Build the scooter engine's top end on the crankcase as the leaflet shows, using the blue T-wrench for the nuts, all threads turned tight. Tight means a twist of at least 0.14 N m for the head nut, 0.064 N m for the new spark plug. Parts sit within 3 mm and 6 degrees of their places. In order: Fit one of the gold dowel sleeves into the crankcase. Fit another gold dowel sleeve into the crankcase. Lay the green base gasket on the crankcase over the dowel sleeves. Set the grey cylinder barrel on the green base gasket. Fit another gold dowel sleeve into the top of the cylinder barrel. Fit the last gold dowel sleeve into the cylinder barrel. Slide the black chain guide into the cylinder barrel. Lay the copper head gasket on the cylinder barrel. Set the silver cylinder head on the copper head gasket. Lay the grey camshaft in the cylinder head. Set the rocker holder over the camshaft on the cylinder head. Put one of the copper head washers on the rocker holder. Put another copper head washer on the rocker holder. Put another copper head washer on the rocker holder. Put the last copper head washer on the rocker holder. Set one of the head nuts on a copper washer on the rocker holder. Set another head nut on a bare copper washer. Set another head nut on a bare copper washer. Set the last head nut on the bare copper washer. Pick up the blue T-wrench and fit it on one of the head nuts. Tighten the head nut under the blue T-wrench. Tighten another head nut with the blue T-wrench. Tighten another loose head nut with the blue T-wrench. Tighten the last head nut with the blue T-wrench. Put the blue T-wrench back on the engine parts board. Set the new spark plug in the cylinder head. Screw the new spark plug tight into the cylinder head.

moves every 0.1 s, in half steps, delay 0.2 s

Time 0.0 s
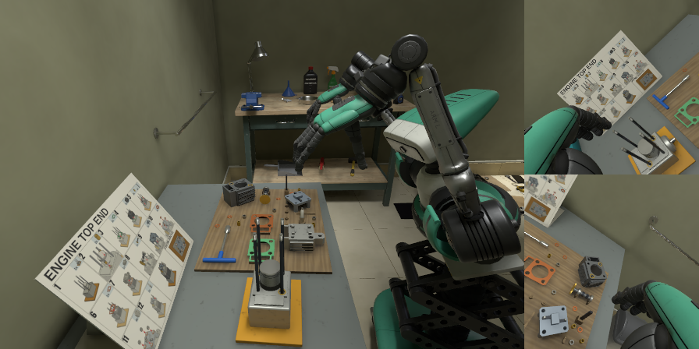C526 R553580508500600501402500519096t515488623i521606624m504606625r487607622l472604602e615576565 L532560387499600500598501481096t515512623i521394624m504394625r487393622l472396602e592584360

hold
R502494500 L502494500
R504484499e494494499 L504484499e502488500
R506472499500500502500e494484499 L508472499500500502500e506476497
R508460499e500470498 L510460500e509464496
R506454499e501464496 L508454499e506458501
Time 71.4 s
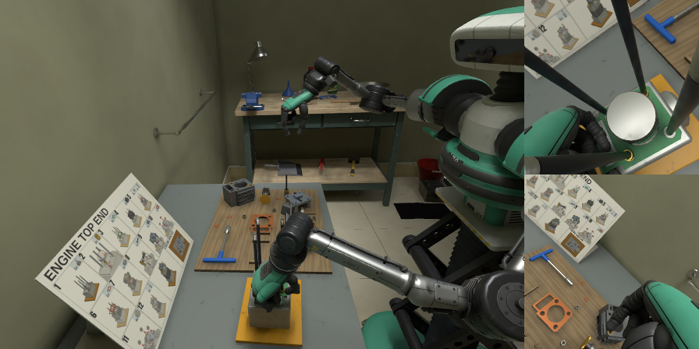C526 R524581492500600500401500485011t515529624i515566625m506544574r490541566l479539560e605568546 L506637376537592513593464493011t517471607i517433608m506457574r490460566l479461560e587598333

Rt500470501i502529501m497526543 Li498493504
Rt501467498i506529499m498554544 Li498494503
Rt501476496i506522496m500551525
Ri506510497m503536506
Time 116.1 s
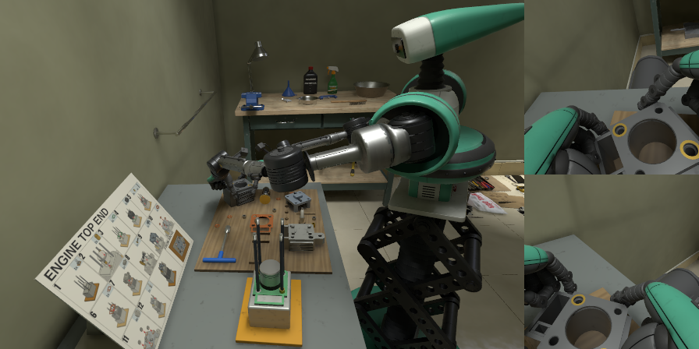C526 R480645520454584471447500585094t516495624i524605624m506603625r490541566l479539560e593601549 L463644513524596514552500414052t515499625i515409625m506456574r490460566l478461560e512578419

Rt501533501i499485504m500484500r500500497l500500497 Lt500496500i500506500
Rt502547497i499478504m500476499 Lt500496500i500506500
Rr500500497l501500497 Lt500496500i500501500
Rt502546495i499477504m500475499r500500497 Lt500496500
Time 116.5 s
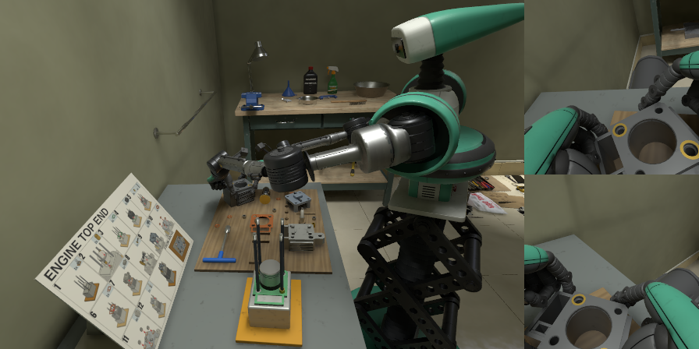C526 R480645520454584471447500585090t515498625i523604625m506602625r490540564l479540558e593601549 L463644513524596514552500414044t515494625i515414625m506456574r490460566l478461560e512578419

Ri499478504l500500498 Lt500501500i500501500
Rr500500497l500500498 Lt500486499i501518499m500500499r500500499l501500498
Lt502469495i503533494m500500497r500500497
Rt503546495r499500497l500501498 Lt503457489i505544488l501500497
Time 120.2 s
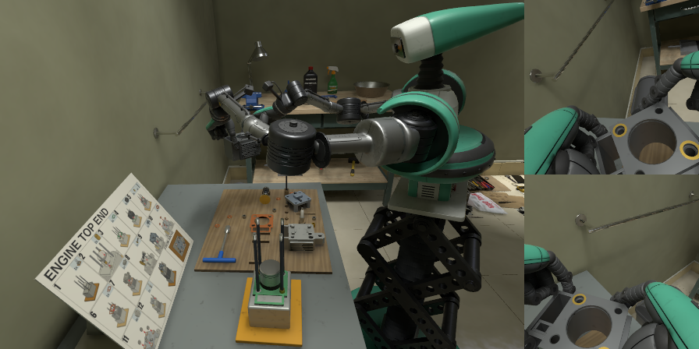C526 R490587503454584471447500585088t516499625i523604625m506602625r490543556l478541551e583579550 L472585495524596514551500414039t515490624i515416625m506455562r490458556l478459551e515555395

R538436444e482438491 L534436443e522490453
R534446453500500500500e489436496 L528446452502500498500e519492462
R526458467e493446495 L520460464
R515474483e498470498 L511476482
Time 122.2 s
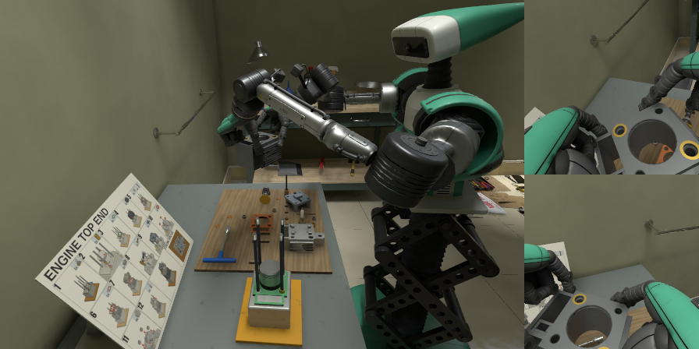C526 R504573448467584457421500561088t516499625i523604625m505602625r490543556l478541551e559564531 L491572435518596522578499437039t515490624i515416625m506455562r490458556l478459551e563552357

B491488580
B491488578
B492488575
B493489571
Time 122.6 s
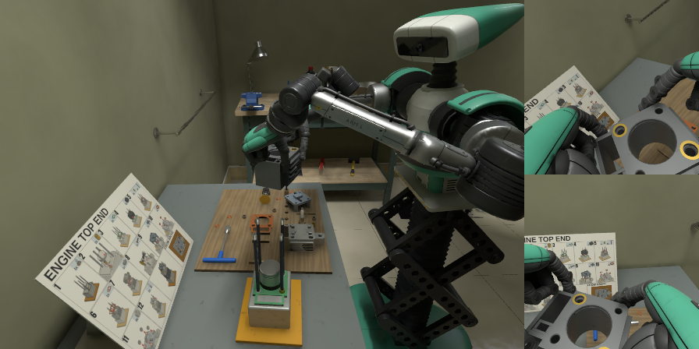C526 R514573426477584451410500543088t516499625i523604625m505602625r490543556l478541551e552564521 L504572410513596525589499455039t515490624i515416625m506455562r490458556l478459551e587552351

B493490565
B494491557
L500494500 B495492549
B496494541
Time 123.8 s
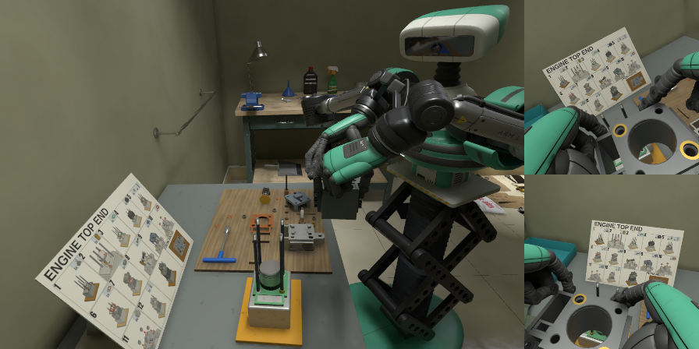C526 R539573398494584446401500512088t515499625i523604625m505602625r490543556l478541551e544564497 L534572379505596528599499486039t515490624i515416625m506455562r490458556l478459551e636552350

R506508501e497494507 L506508501
R506526499500498500500e494492513 L507526497500498500500
R505544495500496500500e496506511 L509544492500496500500
R505550495500496500500e499522506 L508552490
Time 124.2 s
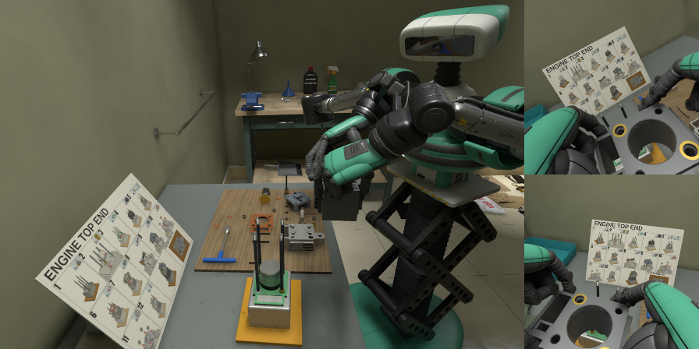C526 R539575398494584446401500512088t515499625i523604625m505602625r490543556l478541551e543563497 L535574379505596528599499486039t515490624i514416625m506455562r490458556l478459551e636552350

R505546495500496500500e500524502 L509548492500498500500
R506534497e499518504 L507532495
R502516502e499510504 L506514499500498502500
Re499502504
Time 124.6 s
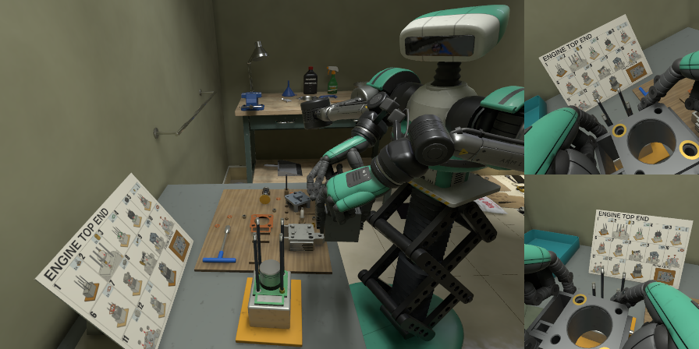C526 R540587395495584446400500510088t515499625i523604625m505602625r490543556l478541551e543567499 L536586377504596528599499488039t515490624i514416625m506455562r490458556l478459551e641556349

hold
hold
L502494502
hold
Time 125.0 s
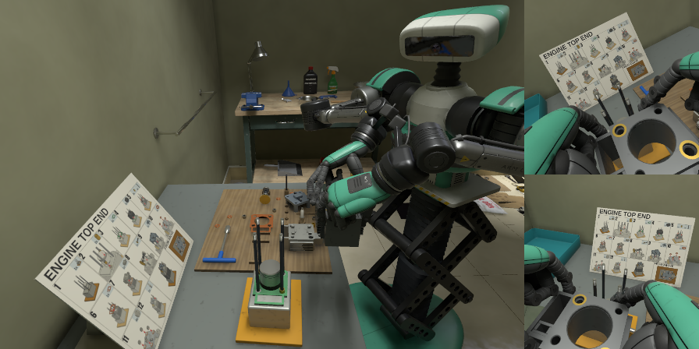C526 R540588395495584446400500509088t514499625i523604625m505602625r490543556l478541551e543568499 L536587377503596528599500489039t515490624i514416625m506455562r490458556l478459551e642557349

R505492505 L504492501
L507492503
hold
hold
R503492506
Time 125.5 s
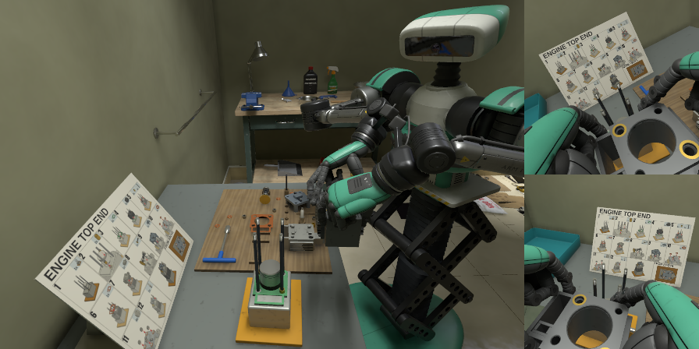C526 R540588395495584446400500509088t514499625i523604625m505602625r490543556l478541551e543568499 L537587377503596528599500489039t515490624i514416625m506455562r490458556l478459551e642557349

Lt502457489r500499500
R497486505 L496486501
R485474505 L484474501
R472462505 L470464502498502500500
R462456505498502500500 L460456502
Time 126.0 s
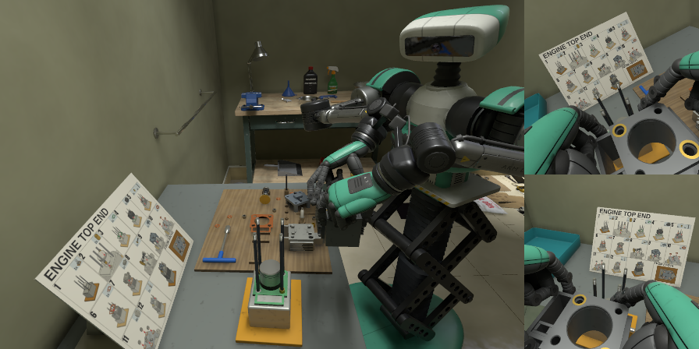C526 R540587395495584446400500509088t514499625i523604625m505602625r490543556l478541551e543567499 L536586377504596529599500489039t515490624i514416625m506455562r490457556l478459551e640556349

R454458505 L451458501498502500500
R446466504 L445468500
R442478503500500500500e496486509 L439482501
R437486502e496486511 L437490500
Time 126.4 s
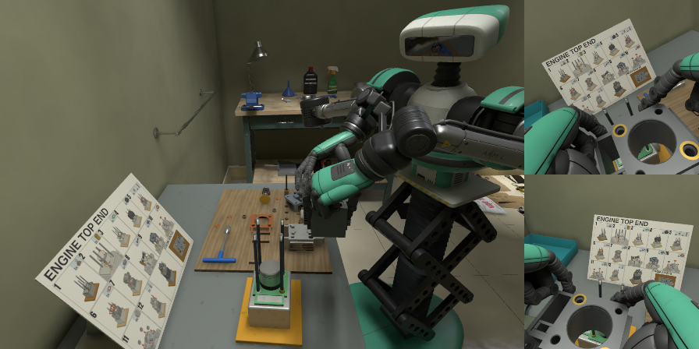C526 R532581395495584445401500510088t514499625i523604625m505602625r490543556l478541551e543565500 L528580377504596528599499488039t515490625i514416625m506455562r490457556l478459551e631554351

R435490502t504545495i499478504 L435494500
R435490502 L435492500498500502500
R438492504 L437494502e435492535
R440490503 L439492501e440486540
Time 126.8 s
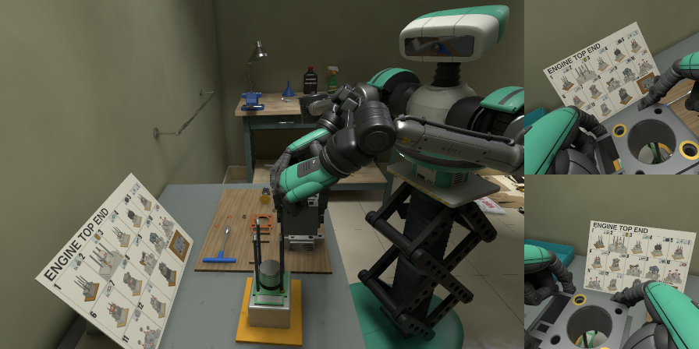C526 R516580395495584446401501511088t515499625i523604625m505602625r490543556l478541551e542563501 L512578377505596528599498487039t515490625i514416625m506455562r490457556l478459551e614552357

R452494503 L453496501
R472498503 L474502501
R493508503 L492510501
L500500500
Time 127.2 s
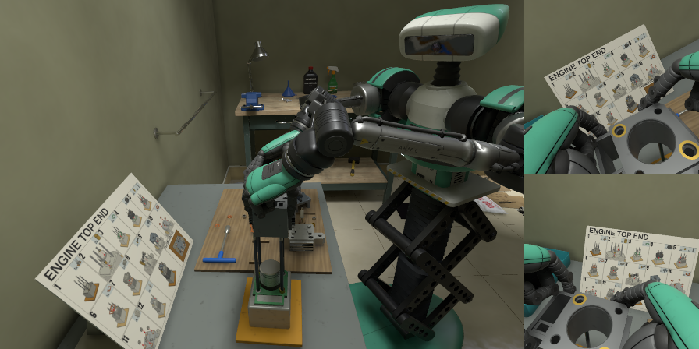C526 R503581394495584446401501510088t515499625i523604625m505602625r490543556l478541551e542563501 L499579376505596528599499487039t515490625i514416625m506455562r490457556l478459551e603551364

hold
hold
hold
R507492507496500501500 L507492503496500503500
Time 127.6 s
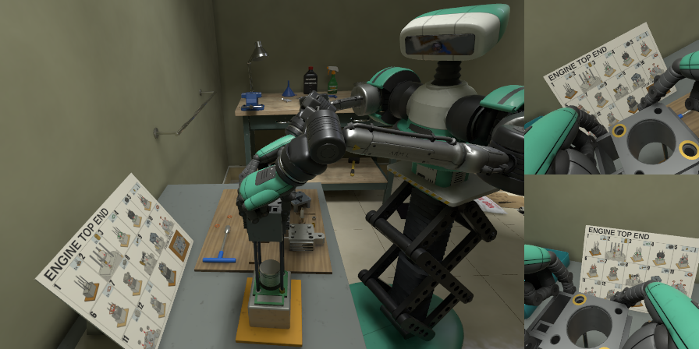C526 R502582394495584446401500511088t515499625i523604625m505602625r490543556l478541551e542564501 L498581376505596528599499488039t514490625i514416625m506455562r490457556l478459551e603552365

R507494507 L509494504
R507494507496498503500
R505492505 L505492503498500502500
R503496506500500500500 L502496502
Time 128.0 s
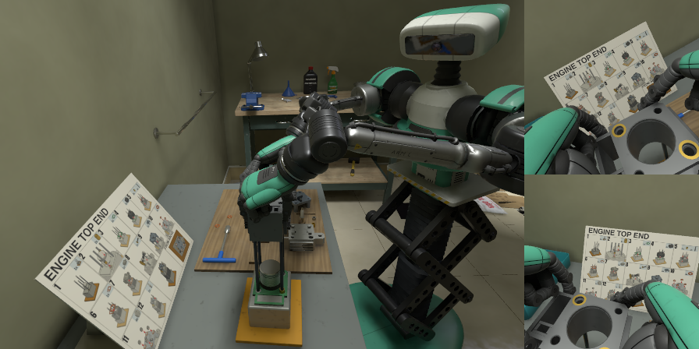C526 R503583395494583444401500510088t515499625i523604625m505602625r490543556l478541551e542565502 L499581377504596526599499488039t515490625i514416625m506455562r490457556l478459551e604552364

R505498503 L504500501
R505500503 L504502501
R505500503 L504502501
R505500505 L505502503
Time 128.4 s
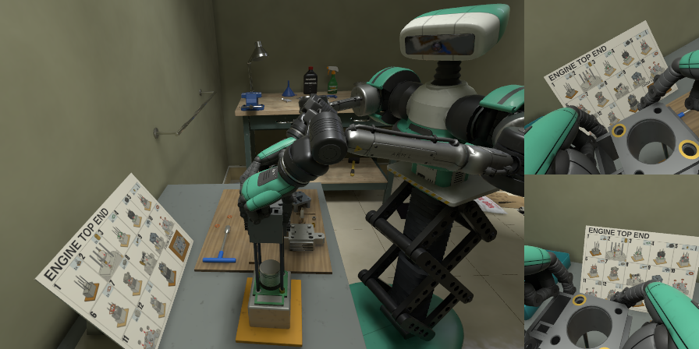C526 R503584394494583444401500510088t515499625i523604625m505602625r490543556l478541551e542565502 L499583376503597526599500488039t514490625i514416625m506455562r490457556l478459551e604552363

R505502505 L505504503
R503512506 L505512503
R503524506 L504526501
R503534504 L504536501
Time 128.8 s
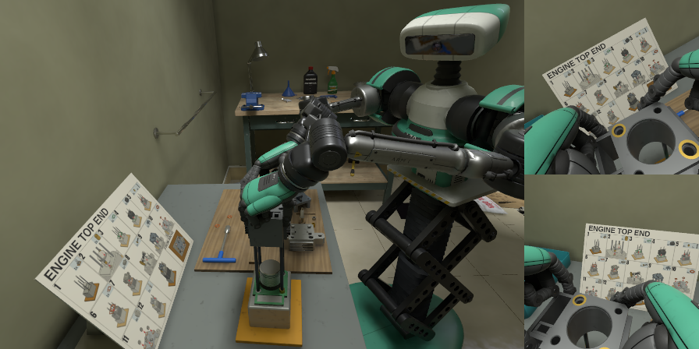C526 R503587394494583444401500510088t514499625i523604625m505602625r490543556l478541551e542567502 L499586377503597526599500488039t514490625i514416625m506455562r490457556l478459551e604554363

R503536504 L504538501
R503538506e497518507 L505538503
R505538505t505545495i498479504e497516507 L505538503e503514495
R505538503e501518504 L504540501e504512497
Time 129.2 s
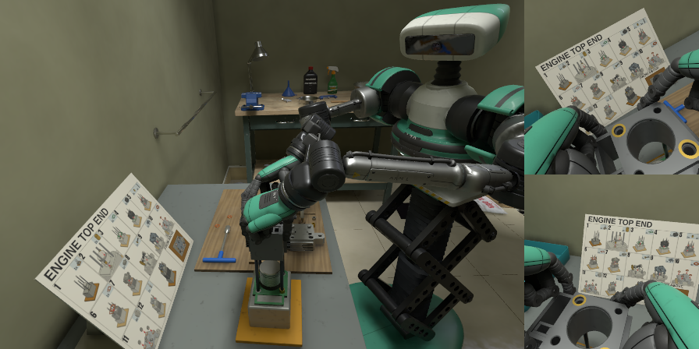C526 R503597394494583444401500510088t514499625i523603625m505602625r490543556l478541551e542572503 L499596376503597526599500488039t514490625i514416625m506455562r490457556l478459551e605558362

R503534504e503516504 L504534501e504512497
R503532506e503516504 L507534503e502516500
R503530506e503516504 L505530503e502514500
R503518504e502510502 L504518501
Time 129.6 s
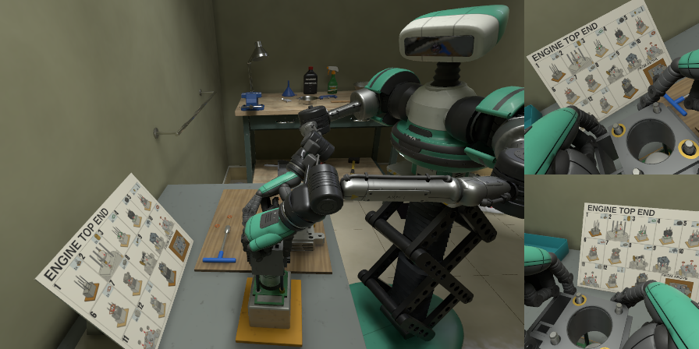C526 R503607394494583444401500510088t514499625i522604625m505602625r490543556l478541551e543576504 L499606376504597526599500488039t514489625i514415625m506455562r490457556l478459551e606562362

R503512506e500506500 L505512503
R503504504e500502502 L504506501
R503504506e500504500 L504506501
R503506504e500504500 L504506501
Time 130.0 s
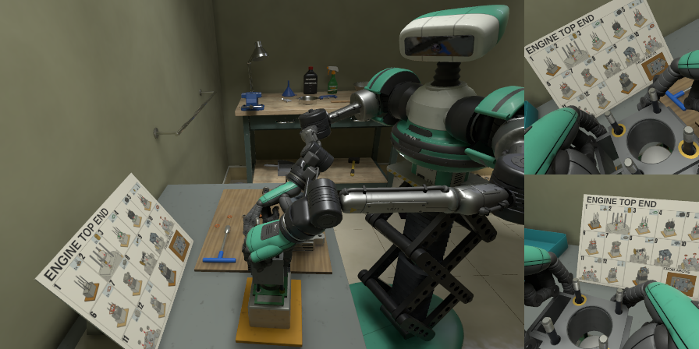C526 R503612394494583444400500510088t514499625i522604625m505602625r490543556l478541551e543578504 L499610376503597526599500488039t514489625i514415625m506455562r490457556l478459551e606563362

R503508504e500506500 L504510501
R503512504e502508500 L504514501
R503518506e502508502 L504518501
R503520506e502508500 L505520503
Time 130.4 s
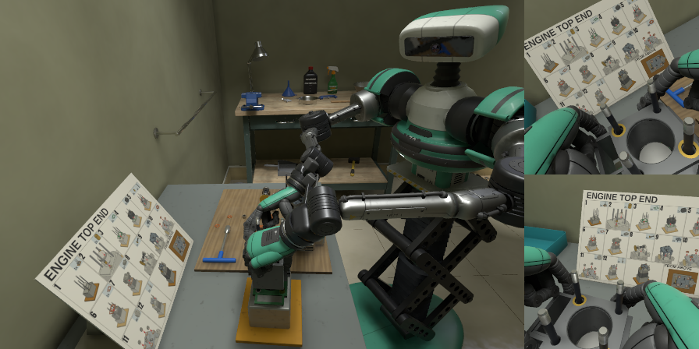C526 R503616394494583444400500510088t514499625i522604625m505602625r490543556l478541551e543580504 L499615376503597526599500488039t514489625i514415625m506455562r490457556l478459551e606565362

R503518506e502508500 L505518503
R503510504e502506500 L504512501
R503504504e502504498 L504506501
R503502504e502502500 L504504501
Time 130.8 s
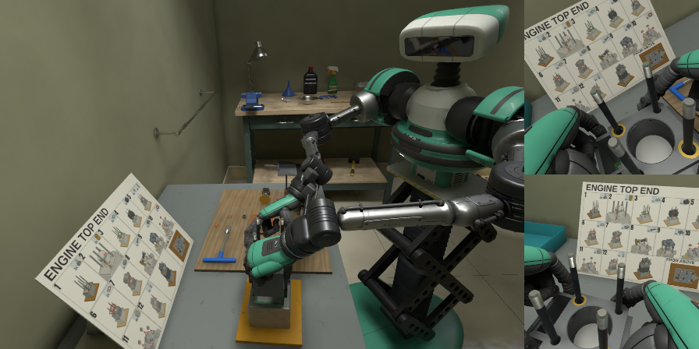C526 R503621394494583444400500510088t514499625i522604625m505602625r490543556l478541551e544582504 L499620376503597526599500488039t514489625i514415625m506455562r490457556l478459551e605567362

R503500504e500502500 L505502503
R503500504e500502500 L505502503
R503502504e500502500 L504502501
R503500504e500500500 L504500501
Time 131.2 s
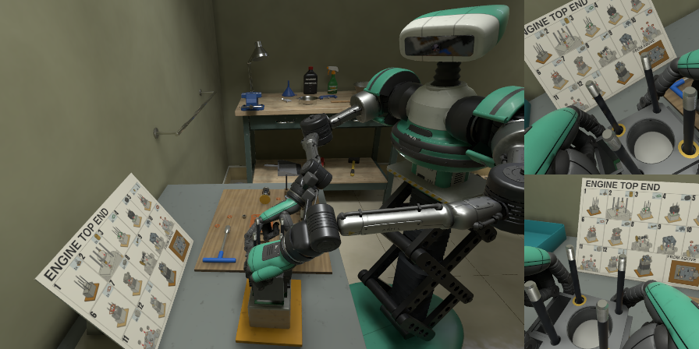C526 R503624394494583444400500510088t514499625i522604625m505602625r490543556l478541551e545583504 L499622376503597526599500488039t514489625i513415625m506455562r490457556l478459551e605568362

R503500506e500502500 L505500503
L505498503
R503498504t504534499i499485503m501480499 L505498503t501467493i505536493
Rt501512501i500495501m501493500 Lt500489499i502512499
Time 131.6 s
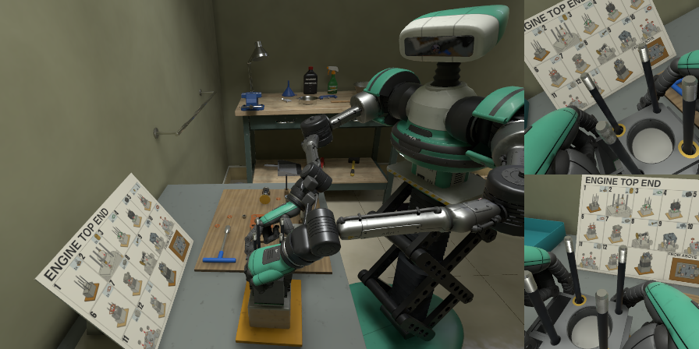C526 R503626394494583444400500510088t514499625i522603625m505602625r490543556l478541551e545584504 L499624376503597526599500488039t514489625i514415625m506455562r490457556l478459551e605569362

R503496504t500495500i500504499m500504500 Lt500504500i499496500m500500501
Rt499490499i500504499m499505501r500499503l501499503 Lt501508500i500494500m500501503r500501503l501501502
Rt500489498m500504500r500498504l501499504 Lt501509500i500493500m500501505r500502505l501501504
Ri501501500r500498506l501499504 L500506500500500498500t501510500i501490500m500501507r500502506l501501505
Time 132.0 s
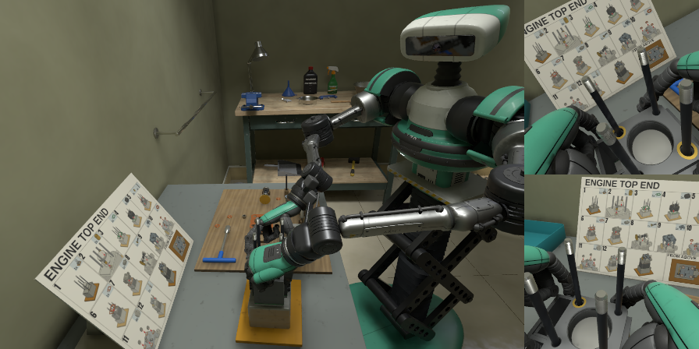C526 R503625394493582444401499510094t514496625i522605625m506605625r490543556l478541552e545584504 L499623377502597526599501488043t514491624i514412625m506456564r490457557l478459552e605569362

Rt501496499r500499505l501499504 Lt500509500i501490501m500500506r500501505l501501505
Rr500499505l501499504 Li501495500m500500505r500501504l501501504
Lt500502500i500501500m500500504
Rr499499502l500500502 Li500503500r500500502
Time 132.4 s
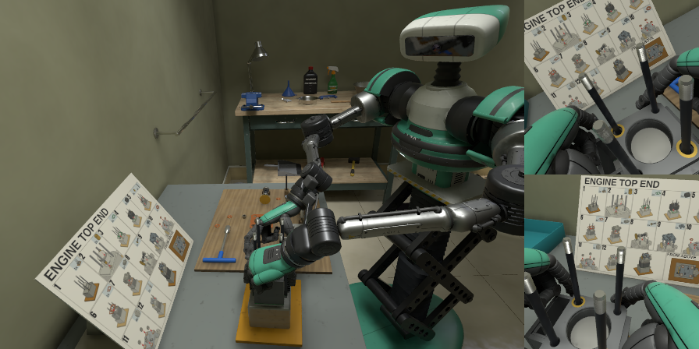C526 R503625395494583444401500510096t515488623i523605625m506606625r491541563l479539557e545584504 L499624377503597526599500488059t515503624i515401625m506456572r490460564l479461558e605569362

hold
Rr500500501
hold
hold
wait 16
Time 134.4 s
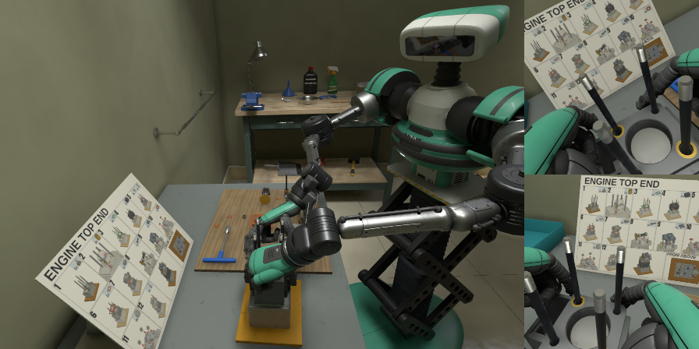C526 R503625395494583444401500510096t515488623i524605625m506606625r490540566l478539559e545584504 L499624377503597526599500488058t515503624i515404625m506457574r490460566l479461559e605569362

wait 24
L500500498
hold
hold
hold
hold
hold
hold
hold
hold
hold
hold
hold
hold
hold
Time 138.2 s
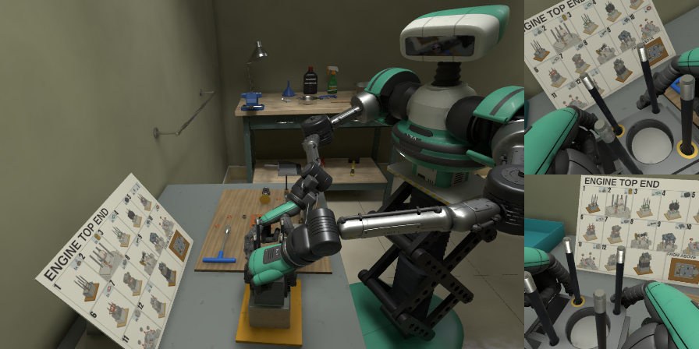C526 R503625395494583444401500510096t515488623i524605625m506606625r490540566l478539559e545584504 L499624376503597526599500488058t515503624i515404625m506457574r490460566l479461559e605569363

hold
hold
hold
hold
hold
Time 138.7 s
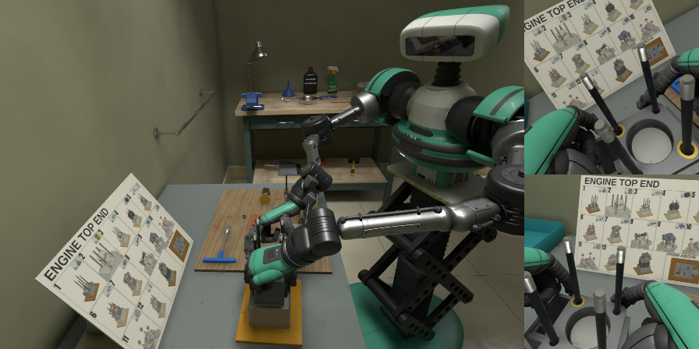C526 R503625395494583444401500510096t515488623i524605625m506606625r490540566l478539559e545584504 L499624376503597526599500488058t515503624i515404625m506457574r490460566l479461559e605569363

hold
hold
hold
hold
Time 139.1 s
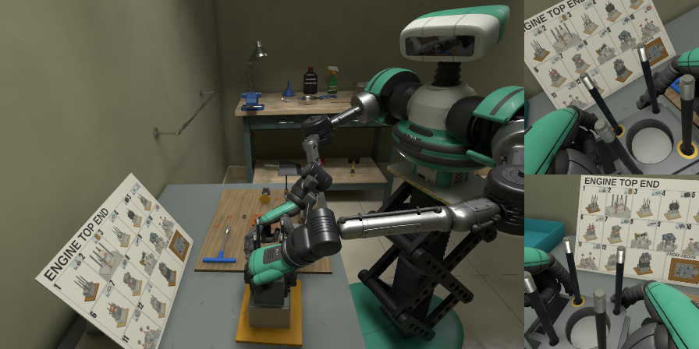C526 R503625395494583444401500510096t515488623i524605625m506606625r490540566l478539559e545584504 L499624376503597526599500488058t515503624i515404625m506457574r490460566l479461559e605569363

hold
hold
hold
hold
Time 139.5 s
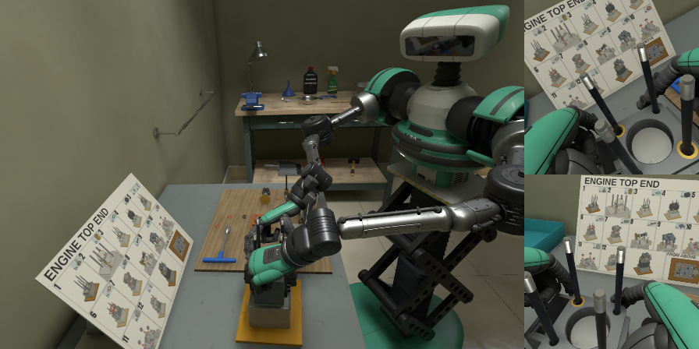C526 R503625395494583444401500510096t515488623i524605625m506606625r490540566l478539559e545584504 L499624376503597526599500488058t515503624i515404625m506457574r490460566l479461559e605569363

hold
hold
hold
R503488516 L500478500
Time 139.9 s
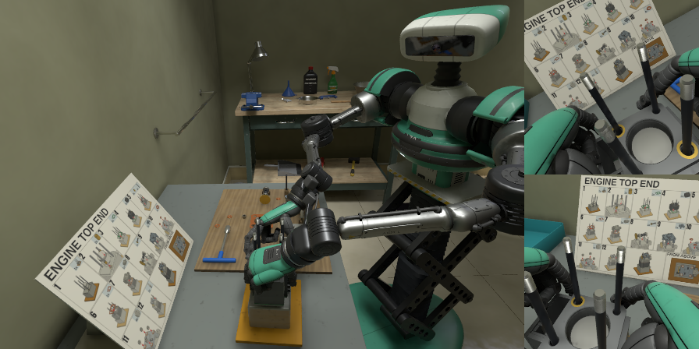C526 R503625395494583444401500510096t515488623i524605625m506606625r490540566l478539559e545584504 L499624376503597526599500488058t515503624i515404625m506457574r490460566l479461559e605569363

R504476532 L500454500
R504462544 L500426502
R507452546e484480546 L501406504
R505432538e483466538 L498394500
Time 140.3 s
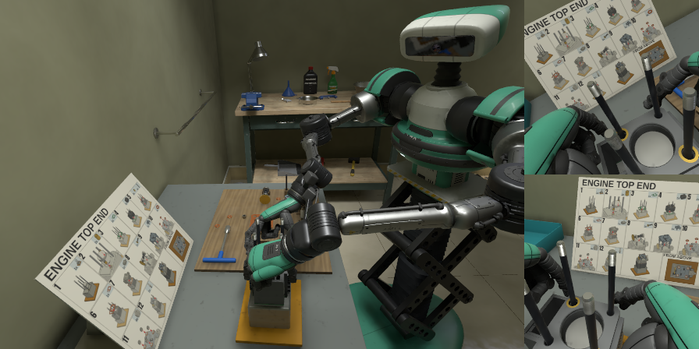C526 R504622399494583444401500510096t515488623i523605625m506606625r490540566l478539559e543583510 L499618376503597526599500488058t515503624i515404625m506457574r490460566l479461559e606566362

R503414526 L500394500
R501402524502498500500 L507404507502492500500e511456496
R500400533504496501500 L515418513502484502500t500497500i500502500
R499420557511490502500 L526454519505474503500t500495500i500505500
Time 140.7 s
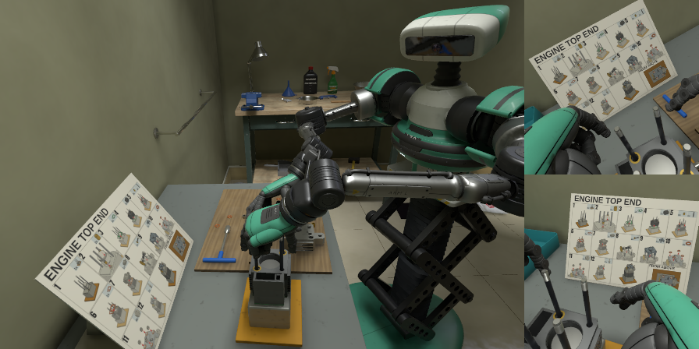C526 R504609406494582444401499510096t515488623i523604625m506606625r490540566l478539559e540578516 L499598377503597525599500488058t515503624i515404625m506457574r490460566l479461559e605559362

R497446582515484503500 L534488528507466503500
R494464599519480503500e496474586 L535504532507464503500t500496500i500504500
R491478603521478502500e503476589 L535504534507464503500t500496500i500505500
R491482603521478504500e511480588 L535506532507464503500t500496500
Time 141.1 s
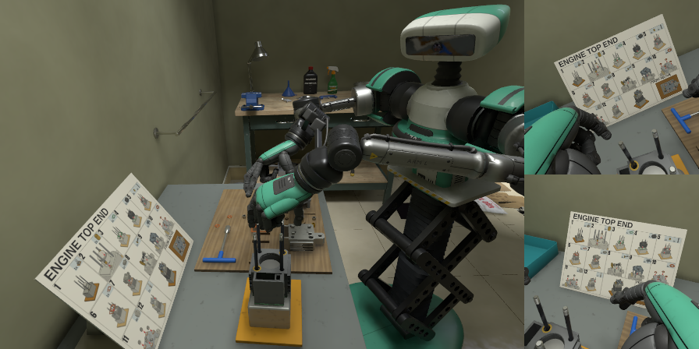C526 R504592418496586449400497504096t515488623i523604625m506606625r490540566l478539559e538571526 L504588381496596528600502507051t515499624i515408625m506457574r490460566l479461559e613554357

R491482603521478504500t500499500e516482584 L535502532507462505500t500496500i500504500
R493484605523478504500e522482581 L537504532509462504500t500496500i500505500
R493484605523478504500 L537506532509464502500t500494500
R493482603523478504500 L535502532507464503500t500496500i500505500
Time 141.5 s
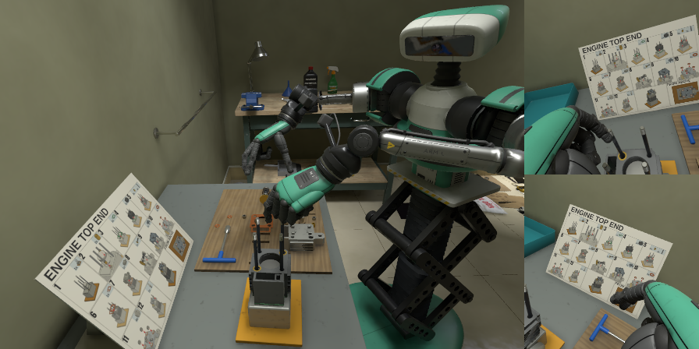C526 R502588444501593465401495485096t515487623i523604625m506606625r490540566l478539559e541565549 L512589389483594530593505537043t515493624i515414625m506457574r490460566l479461559e624552353

R493486603523478504500 L535506532507462503500t500495500i500505500
R491484603521478504500 L533504532507462503500i500505500
R493484603521478502500 L535504532507464503500t500495500i500505500e494488503
R493484601521480502500 L535504534507464503500t500491500i500505500e487488507
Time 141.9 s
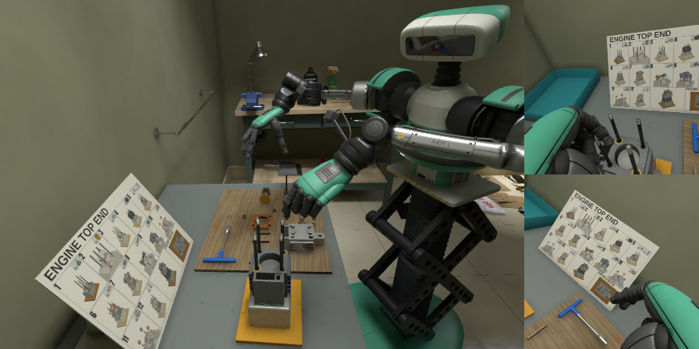C526 R500585467502598481405495468096t515487623i523604625m506606625r490540566l478539559e548563565 L519590395472591529579505561034t515488624i515421625m506457574r490460566l479461559e626552352

R496484594521482504500 L535504534507462503500t500494500i500507500
R496488574517484503500 L535506532507462503500t500491500
R496492552513488502500 L533510532506464501500t500495500i500506500
R497496527 L533528532506464501500t500496500i500506500
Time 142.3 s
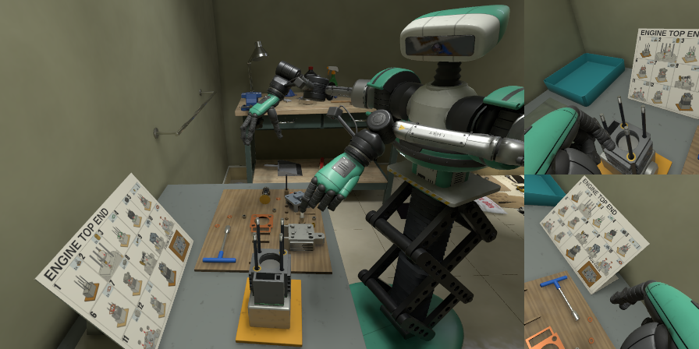C526 R499582486501600494410498456096t515487623i523604625m506606625r490540566l478539559e555561574 L525590402462589525562504579024t515480625i515426626m506457574r490460566l479461559e624551353

L530552531504466501500t500496500
R500500500 L522580520504476501500t500495499i500505499e464520515
L510600510502488502500t501485496i502514496m500500498r500500497l500500498
L505608505t500498499i500503499m500500501r499500500l500500501
